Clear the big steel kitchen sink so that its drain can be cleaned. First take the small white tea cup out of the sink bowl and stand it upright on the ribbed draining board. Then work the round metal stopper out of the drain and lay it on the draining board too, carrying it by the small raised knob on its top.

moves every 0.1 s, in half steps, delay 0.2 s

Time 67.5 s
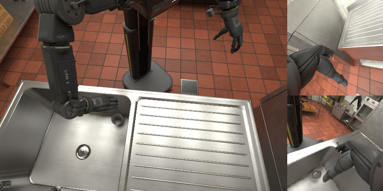C564 R454661317492597523594500533080t513490603i518589604m503590605r489590602l476588586e444568349 L587631375500600500437500577081t513510603i518411604m503410605r489410602l476412586e619561448

R500552504e500558500 L501554502e499556498
R500554504e500558500 L501556502e499558498
R500556504e501560497 L500558504e501560497
R499556503e501560497 L500556504e501558497
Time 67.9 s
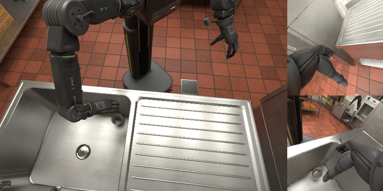C564 R454670317492597523594500533080t513490603i518589604m503590605r489590602l476588586e444577349 L587640374500600500437500577081t513510603i518411604m503410605r489410602l476412586e619570448

R501554502e501558497 L500554504e501556497
R501552502e501556497 L501552502e499554498
R499550503e502554499 L499550503e499554498
R499552503e500556500 L499552503e499556498
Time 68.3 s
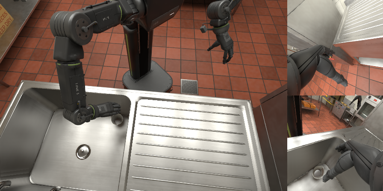C564 R454680317492597523594500533080t513490603i518589604m503590605r489590602l476588586e444587349 L587649375500600500437500577081t513510603i518411604m503410605r489410602l476412586e619579448

R499550503e500556500 L499552503e500556500
R500552504e500558500 L502554503e500556500
R502554503e502558499 L502554503e500556500
R502554503e502558499 L502554503e500556500
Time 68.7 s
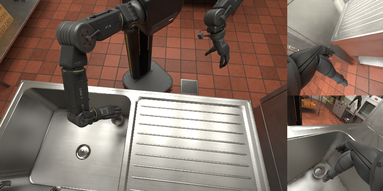C564 R454688317492597523594500533080t513490603i518589604m503590605r489590602l476588586e444595349 L587658375500600500437500577081t513510603i518411604m503410605r489410602l476412586e619588448

R501556502e501560497 L499556503e499558498
R499556503e501560497 L499556503e499558498
R499554503e500560500 L499556503e499558498
R499556503e500560500 L499558503e499560498
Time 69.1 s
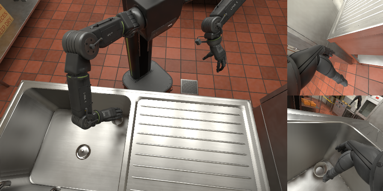C564 R455697317492597523594500533080t513490603i518589604m503590605r489590602l476588586e444604349 L587667375500600500437500577081t513510603i518411604m503410605r489410602l476412586e619597448

R499558503e499562498 L501560502e501562497
R501554502e502560499 L501556502e501558497
R501550502e502554499 L501550502e500554500
R501540502e503548501 L499542503e499548503
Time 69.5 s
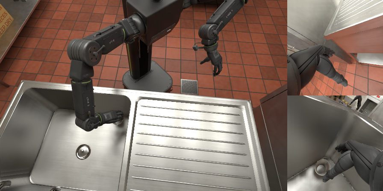C564 R454707317492597523594500533080t513490603i518589604m503590605r489590602l476588586e444614349 L587676375500600500437500577081t513510603i518411604m503410605r489410602l476412586e619607448

R499532503e503540501 L500532504e497540504
R499520503e503528501 L500522504e499528503
hold
hold
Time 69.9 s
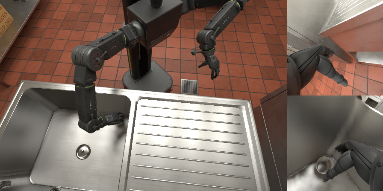C564 R454714317492597523594500533080t513490603i518589604m503590605r489590602l476588586e444622349 L587684375500600500437500577081t513510603i518411604m503410605r489410602l476412586e619615448

hold
R502504503
R506518506
R510536510
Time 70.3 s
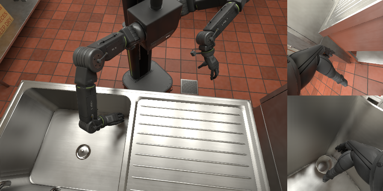C564 R454715317492597523594500533080t513490603i518589604m503590605r489590602l476588586e444623350 L587685375500600500437500577081t513510603i518411604m503410605r489410602l476412586e619616449

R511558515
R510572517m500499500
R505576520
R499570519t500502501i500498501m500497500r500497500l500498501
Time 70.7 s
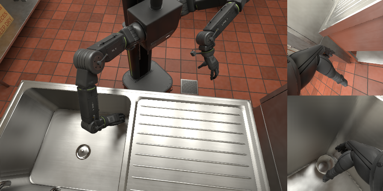C564 R456720318492597523594500533080t513490603i518589604m503590605r489590602l476588586e444626348 L587685375500600500437500577081t513510603i518411604m503410605r489410602l476412586e619616449

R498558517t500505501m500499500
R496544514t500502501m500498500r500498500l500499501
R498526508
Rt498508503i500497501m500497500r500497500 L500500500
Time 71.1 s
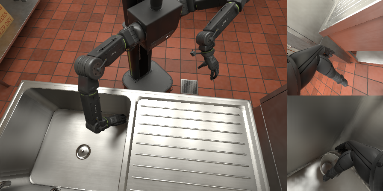C564 R456732321492597523594500533080t513490603i518588605m503587605r490587602l476586587e442634347 L587685375500600500437500577081t513510603i518411604m503410605r489410602l476412586e619616449

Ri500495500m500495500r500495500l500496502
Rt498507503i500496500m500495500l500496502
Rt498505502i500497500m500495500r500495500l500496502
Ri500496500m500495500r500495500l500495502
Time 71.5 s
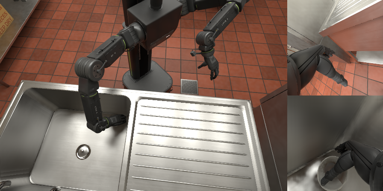C564 R455735321491597523594501533080t515485601i518584606m503585605r490584602l477585588e441636346 L587685375500600500437500577081t513510603i518411604m503410605r489410602l476412586e619616448

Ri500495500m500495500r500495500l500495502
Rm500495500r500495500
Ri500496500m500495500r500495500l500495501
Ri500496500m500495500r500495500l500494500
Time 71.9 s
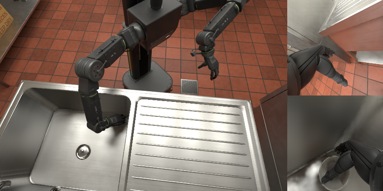C564 R455736322492597523594500533080t514486602i518578606m503578605r490578602l477578591e441636346 L587685375500600500437500577081t513510603i518411604m503410605r489410602l476412586e619616449

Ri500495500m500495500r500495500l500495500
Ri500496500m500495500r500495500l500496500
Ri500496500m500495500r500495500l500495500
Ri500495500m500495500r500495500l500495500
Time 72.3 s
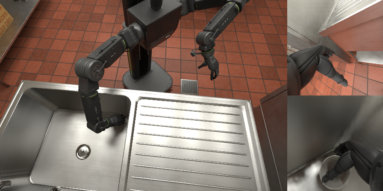C564 R456736321492597523594500533072t513488603i517573605m504572605r490572602l477570592e441636346 L587685375500600500437500577081t513510603i518411604m503410605r489410602l476412586e619616449

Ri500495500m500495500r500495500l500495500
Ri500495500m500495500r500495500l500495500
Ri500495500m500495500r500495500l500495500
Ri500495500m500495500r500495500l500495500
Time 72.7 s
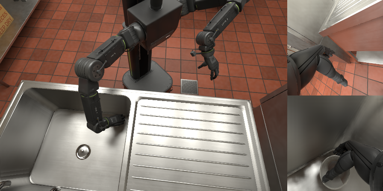C564 R456736322492597523594500533066t513488603i517568605m504566605r490566602l477565592e441636346 L587685375500600500437500577081t513510603i518411604m503410605r489410602l476412586e619616449

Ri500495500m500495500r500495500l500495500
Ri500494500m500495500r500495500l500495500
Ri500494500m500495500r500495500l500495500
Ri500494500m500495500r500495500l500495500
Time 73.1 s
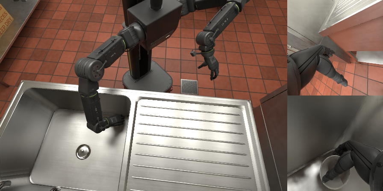C564 R455736322492597523594500533060t513488603i517562605m504560605r490560602l477559592e441636346 L587685375500600500437500577081t513510603i518411604m503410605r489410602l476412586e619616449

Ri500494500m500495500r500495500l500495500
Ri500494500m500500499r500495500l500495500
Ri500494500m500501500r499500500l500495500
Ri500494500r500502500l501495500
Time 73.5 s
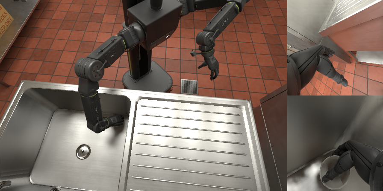C564 R456736322492597523594500533054t513488603i517555606m504555606r490554602l476552592e441636346 L587685375500600500437500577081t513510603i518411604m503410605r489410602l476412586e619616449

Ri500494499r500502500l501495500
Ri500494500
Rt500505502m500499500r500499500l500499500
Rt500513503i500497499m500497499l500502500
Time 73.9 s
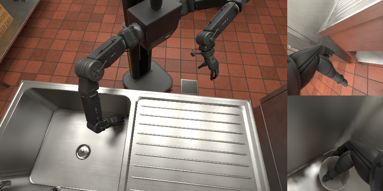C564 R456736322492597523594500533049t513489603i517547606m504556606r489554602l477546592e441636346 L587685375500600500437500577081t513510603i518411604m503410605r489410602l476412586e619616449

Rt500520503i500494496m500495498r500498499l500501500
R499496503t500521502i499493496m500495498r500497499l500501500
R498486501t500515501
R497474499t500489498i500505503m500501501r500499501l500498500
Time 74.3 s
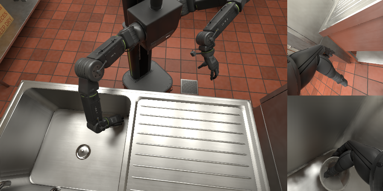C564 R456736322492597523594500533034t513501606i517541604m504553605r490553602l477546592e441636346 L587685375500600500437500577081t513510603i518411604m503410605r489410602l476412586e619616449

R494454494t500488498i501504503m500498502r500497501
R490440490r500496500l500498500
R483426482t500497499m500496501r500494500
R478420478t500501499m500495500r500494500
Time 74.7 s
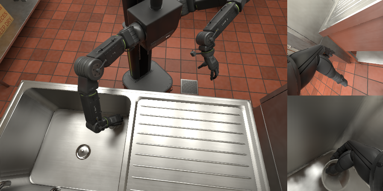C564 R455733321492597523594500533030t512503606i517542605m504551605r489551602l477545592e441634347 L587685374500600500437500577081t513510603i518411604m503410605r489410602l476412586e619616449

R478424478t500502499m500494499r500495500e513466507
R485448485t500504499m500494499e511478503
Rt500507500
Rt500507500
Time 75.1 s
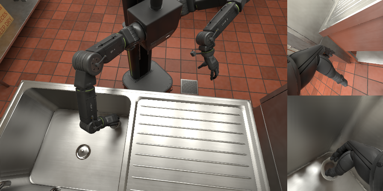C564 R452721318493597522594500533029t512502604i518542605m504545606r489544602l477544592e442627349 L587685375500600500437500577081t513510603i518411604m503410605r489410602l476412586e619616449

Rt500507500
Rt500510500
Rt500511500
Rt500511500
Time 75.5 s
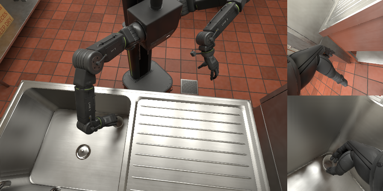C564 R451718316492597523594500533019t512509604i518542605m504541605r489542602l477544592e443626349 L587685374500600500437500577081t513510603i518411604m503410605r489410602l476412586e619616448

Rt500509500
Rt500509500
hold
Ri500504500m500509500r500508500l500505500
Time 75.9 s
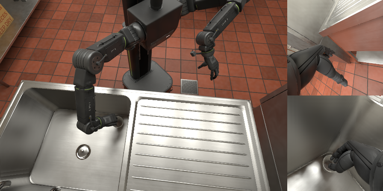C564 R451718316492597523594500533007t512522604i518542605m504541605r489542602l477544592e443626349 L587685375500600500437500577081t513510603i518411604m503410605r489410602l476412586e619616448

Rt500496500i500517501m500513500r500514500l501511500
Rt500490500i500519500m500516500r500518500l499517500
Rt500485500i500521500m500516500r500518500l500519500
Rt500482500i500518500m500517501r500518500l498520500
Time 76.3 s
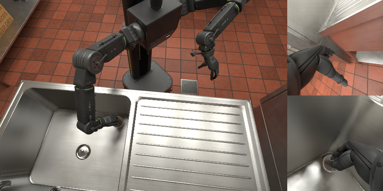C564 R451718316492597523594500533008t512527604i518546605m504548605r489549602l477548592e443626349 L587685375500600500437500577081t513510603i518411604m503410605r489410602l476412586e619616448

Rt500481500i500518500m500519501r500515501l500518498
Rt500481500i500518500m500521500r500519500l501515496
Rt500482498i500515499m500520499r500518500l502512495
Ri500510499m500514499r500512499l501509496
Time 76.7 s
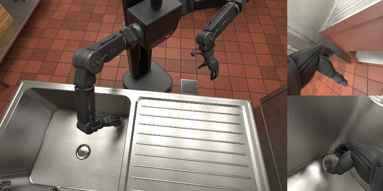C564 R451718316492597523594500533050t512507605i518572606m504569606r489571603l475573592e443626349 L587685375500600500437500577081t513510603i518411604m503410605r489410602l476412586e619616448

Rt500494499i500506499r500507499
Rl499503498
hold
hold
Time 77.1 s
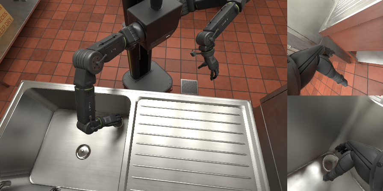C564 R451718316492597523594500533080t512490603i518588605m503589605r489588602l477586587e443626349 L587685375500600500437500577081t513510603i518411604m503410605r489410602l476412586e619616448

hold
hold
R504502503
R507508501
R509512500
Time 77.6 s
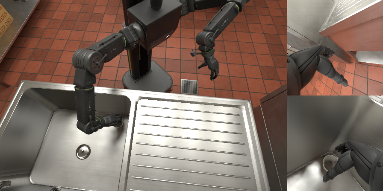C564 R451718316492597523594500533080t512490603i518588605m503590605r489590602l477585587e443626349 L587685375500600500437500577081t513510603i518411604m503410605r489410602l476412586e619616448

R511514499
R511514499
R513514499
R513514499
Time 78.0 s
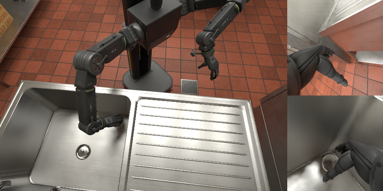C564 R453720316492597523594500533080t512490603i518588605m503590605r489590602l477585587e443627348 L587685374500600500437500577081t513510603i518411604m503410605r489410602l476412586e619616448

R513516499
R512516498
R511516499
R512514498
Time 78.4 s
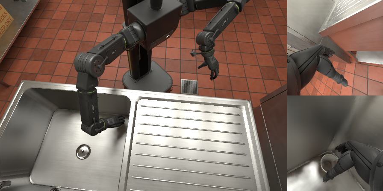C564 R455723316492597523594500533080t512490603i518588605m503590605r489590602l477585587e443629347 L587685375500600500437500577081t513510603i518411604m503410605r489410602l476412586e619616448

R512514500
R512512500
R509510500
hold
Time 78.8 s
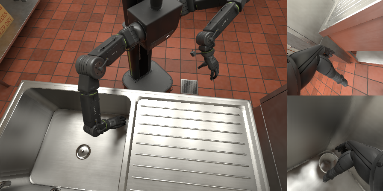C564 R457725315492597523594500533080t512490603i518588605m503590605r489590602l477585587e444631346 L587685375500600500437500577081t513510603i518411604m503410605r489410602l476412586e619616448

R503504501
hold
hold
R502498503
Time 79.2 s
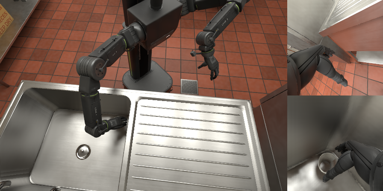C564 R457727315492597523594500533080t512490603i518588605m503590605r489590602l477585587e444632346 L587685374500600500437500577081t513510603i518411604m503410605r489410602l476412586e619616448

hold
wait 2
R498512505
R498526508
R497536511
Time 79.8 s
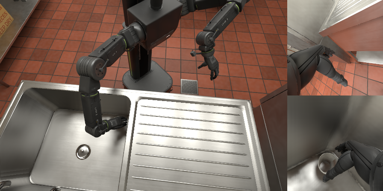C564 R458727315492597523594500533080t512490603i518588605m503590605r489590602l477585587e444632346 L587685375500600500437500577081t513510603i518411604m503410605r489410602l476412586e619616448

R497538511
R497532511
R499526510
R498520508
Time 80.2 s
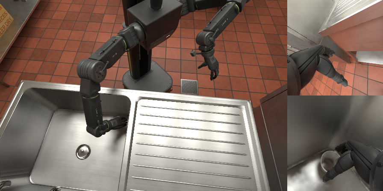C564 R457733316492597523594500533080t512490603i518588605m503590605r489590602l477585587e444636345 L587685374500600500437500577081t513510603i518411604m503410605r489410602l476412586e619616448

R498516505
hold
hold
hold
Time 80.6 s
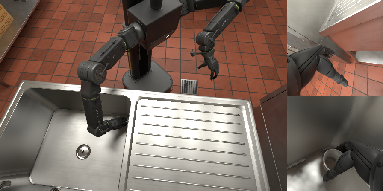C564 R457736317492597523594500533080t512490603i518588605m503590605r489590602l477585587e443639344 L587685375500600500437500577081t513510603i518411604m503410605r489410602l476412586e619616448

Rt500502501i500497501m500496501r500497500l500497502
Rt500504501i500495500m500494500r500495500l500495503
Rt500505501i500499500r500495500
Rt500505501i500502499m500495500r500495500l500496502
Rt501500500m500495500r500495500l500495502
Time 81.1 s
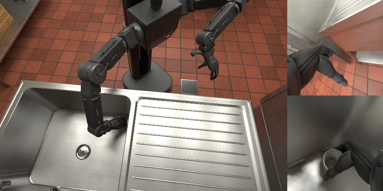C564 R457737317492597523594500533080t512491604i518584606m503585605r489586602l477581589e443639344 L587685375500600500437500577081t513510603i518411604m503410605r489410602l476412586e619616448

Rm500495500r500495500l500495501
Rm500495500r500495500l500495501
Rm500495500r500495500l500495500
Rm500495500r500495500l500495500
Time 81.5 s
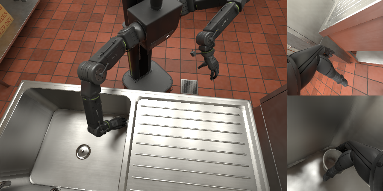C564 R457737317492597523594500533078t513491604i518585606m504579605r489580602l477574592e443639344 L587685375500600500437500577081t513510603i518411604m503410605r489410602l476412586e619616448

Rm500495500r500495500l500495500
Rm500495500r500495500l500495500
Rm500495500r500495500l500495500
Rm500495500r500495500l500495500
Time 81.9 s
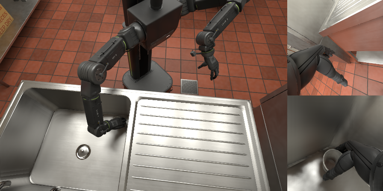C564 R457737317492597523594500533075t513491604i518584606m504573605r489574602l477568592e443639344 L587685375500600500437500577081t513510603i518411604m503410605r489410602l476412586e619616448

Rm500495500r500495500l500495500
Rm500498500r500495500l500495500
Rt500512502i500499500r500505500l500513500
Rt500521503i500495501m500497499
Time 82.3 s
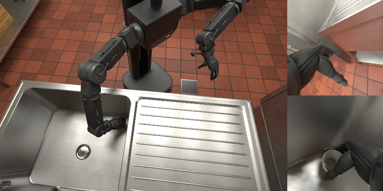C564 R457737317492597523594500533073t513491603i518584606m504569605r489568602l477562592e443639344 L587685375500600500437500577081t513510603i518411604m503410605r489410602l476412586e619616448

Rt500527503i500492502m500495499
Rt500521501m500492498
R499488503i500493501m500489498r500499500l500499500
R499474503i500492501r500499500
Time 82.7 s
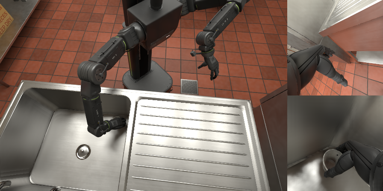C564 R457737317492597523594500533065t513499605i518581607m504571605r489573602l477575592e443639344 L587685375500600500437500577081t513510603i518411604m503410605r489410602l476412586e619616448

R496456500t500516501m500487498
R492440498
R486426496
R484418495e508448514
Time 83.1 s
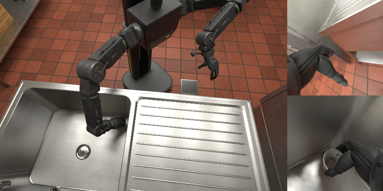C564 R456733317492597523594500533062t513501605i518579607m503571605r489572602l477574592e443637345 L587685374500600500437500577081t513510603i518411604m503410605r489410602l476412586e619616448

R484420495
R485428497
R487440498
R488454500
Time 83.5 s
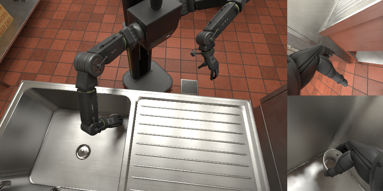C564 R454720316492597522594500533062t513500605i518579607m503571606r489572602l477574592e443628348 L587685375500600500437500577081t513510603i518411604m503410605r489410602l476412586e619616448

R493470499
hold
R498492501
hold
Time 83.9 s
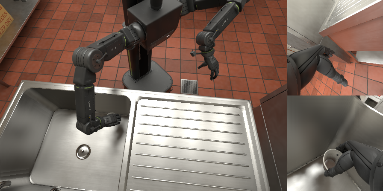C564 R452713315492597523594500533062t513500605i518579607m503571606r489572602l477574592e443624350 L587685375500600500437500577081t513510603i518411604m503410605r489410602l476412586e619616448

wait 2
R503476498500508500500
R506452494500516500500
R509420488498528501500
R515398485498534501500
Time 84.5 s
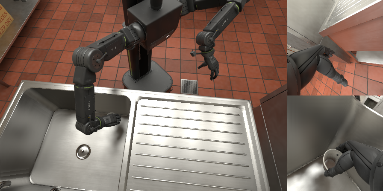C564 R452712315493597523595500532062t513500605i518579607m503571606r489572602l477574592e443623350 L587685374500600500437500577081t513510603i518411604m503410605r489410602l476412586e619616448

R519378480500542500500e486440549
R522366478500546500500e471446560
R528360477502550499500e461454565
R535360476502550499500e464460563
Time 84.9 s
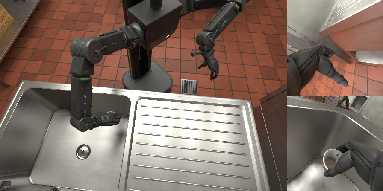C564 R454698312496597523599500516062t513500605i518579607m503571606r489572602l477574592e444614355 L587685375500600500437500577081t513510603i518411604m503410605r489410602l476412586e619616449

R547362474502550499500e469466556
R560366471500548500500e479472548
R576378471500544500500e488478536
R593390473500540500500e497484523
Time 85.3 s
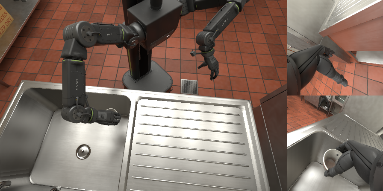C564 R460676308503597524599500488062t513500605i518579607m503571606r489572602l477574592e438607366 L587685375500600500437500577081t513510603i518411604m503410605r489410602l476412586e619616448

R612412474499534498500t499516501i499495501m501488498e510486506
R626432475499528498500e522490490
R637458478499520498500e534496474
R644478479499514498500e543502462
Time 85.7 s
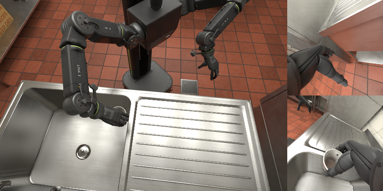C564 R474658303507597523594501465062t513500605i517579607m503571606r489572602l477574592e437603370 L587685375500600500437500577081t513510603i518411604m503410605r489410602l476412586e619616448

R645492481e548508455
R642502483499506498500e559506453
R625520485499506498500
R604540490e548514459
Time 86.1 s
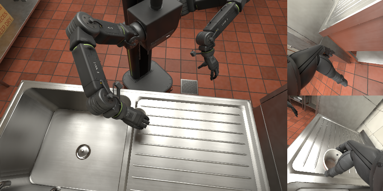C564 R496652299509597522590501457063t513500605i517580607m504571606r489572602l477574592e444602366 L587685374500600500437500577081t513510603i518411604m503410605r489410602l476412586e619616448

R568556494e522526465
R534564499
R512560500
R502550503499500498500i500493501
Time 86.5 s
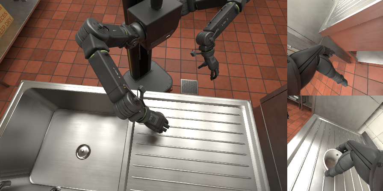C564 R514657296510597522589501454063t513500605i517580607m504571606r489572602l477574592e452604359 L587685375500600500437500577081t513510603i518411604m503410605r489410602l476412586e619616448

R502536503
R500526504
hold
hold
